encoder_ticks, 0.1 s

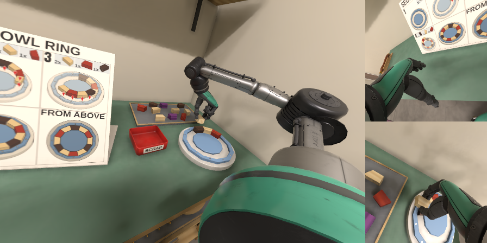R joints 25 111 -2 103 83 -115 127, 402 -553 85, 1 0 -100, -53 -85 -1, 22, tips 15 27 124, 24 64 126, 6 65 125, -10 41 57, -22 42 51. L joints 94 50 -40 137 72 -115 69, 433 148 123, 0 0 -100, -100 0 0, 96, tips 15 12 123, 21 -106 124, 4 -106 125, -13 -107 122, -28 -104 102. Torso joints 111. Base. Head -52 18. Camera 200 -74 314, 45 -75 -48, -75 -61 25
2336,3308,2030,3218,2988,741,3491,22,15,27,124,24,64,126,6,65,125,-10,41,57,-22,42,51,3114,2617,1595,3606,2868,734,2831,96,15,12,123,21,-106,124,4,-106,125,-13,-107,122,-28,-104,102,111,0,0,2048,1453,2254

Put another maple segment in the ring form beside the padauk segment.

2529,3394,1812,3303,3033,804,3466,7,16,35,122,24,60,124,6,63,124,-10,43,56,-22,42,52,3115,2618,1596,3607,2868,734,2832,96,15,12,123,21,-106,124,4,-106,125,-13,-107,122,-28,-104,102,111,0,0,2048,1453,2254
